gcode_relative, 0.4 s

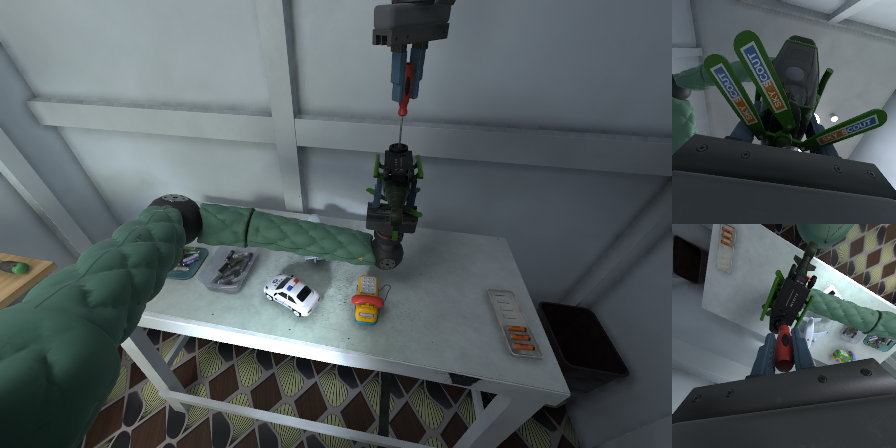R 670 -21 560, 0 -6 -100, -61 79 -4, 22. L 651 -29 396, 0 1 100, -1 100 -1, 57. Base. Head 9 39. Camera 149 14 684, 76 13 -64, 16 -99 0

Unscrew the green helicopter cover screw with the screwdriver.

T1 G91 G1 X1.3 Y-0.4 Z-0.1 A1.5 B2.4 C48.8 S0.4
T2 G91 G1 X0.4 Y-0.2 Z-0.2 A0.0 B0.0 C0.0 S47.2
